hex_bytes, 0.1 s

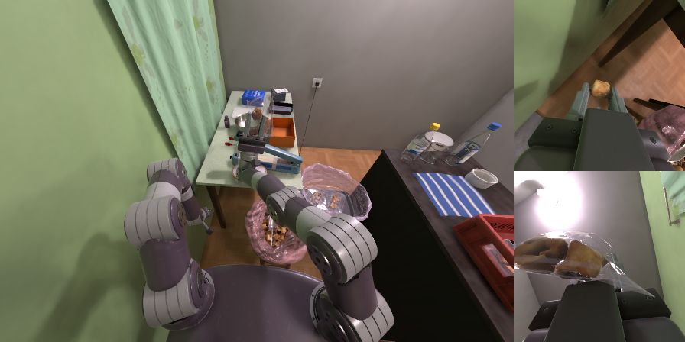R -1 312 526, 20 -92 35, -98 -22 -2, 39. L -287 838 432, -15 87 47, 87 -11 48, 38. Base. Head 5 48. Camera 1494, 0 74 67, 100 0 0

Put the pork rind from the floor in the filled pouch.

8567E176C80080080099288485570480A7F176E9DD800800800800800
